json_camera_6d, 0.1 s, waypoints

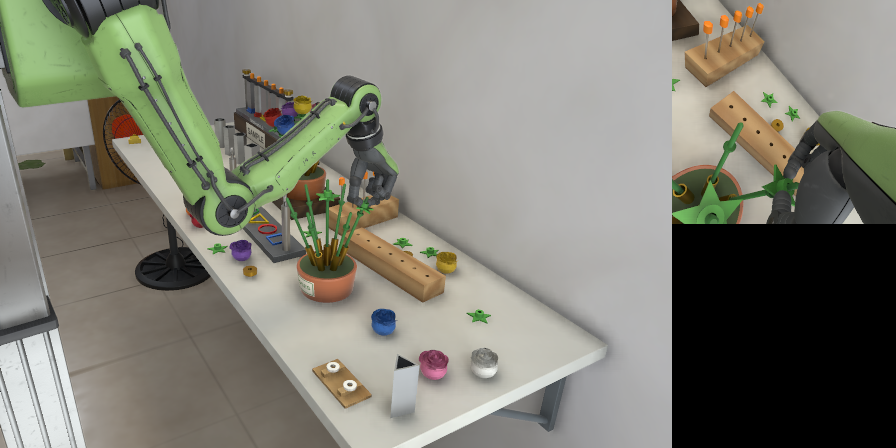R 53 -30 1120, -20 96 20, 67 -2 74, 7, tips 18 31 107, 18 62 108, 6 44 63, -10 43 56. Base. Camera 1492, 2 -89 -45
{"arm": {"position": [0.053, -0.030, 1.120], "rotation": [-0.716, -0.282, 0.638, 0.669, -0.015, 0.743], "gripper": 0.007, "thumb": [0.018, 0.031, 0.107], "index": [0.018, 0.062, 0.108], "middle": [0.006, 0.044, 0.063], "ring": [-0.010, 0.043, 0.056]}, "base": [0.000, 0.000, 0.000]}

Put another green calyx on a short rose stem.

{"arm": {"position": [0.049, -0.022, 1.123], "rotation": [-0.716, -0.282, 0.638, 0.669, -0.016, 0.743], "gripper": 0.000, "thumb": [0.018, 0.036, 0.103], "index": [0.019, 0.055, 0.105], "middle": [0.006, 0.044, 0.063], "ring": [-0.010, 0.042, 0.056]}, "base": [0.000, 0.000, -0.001]}
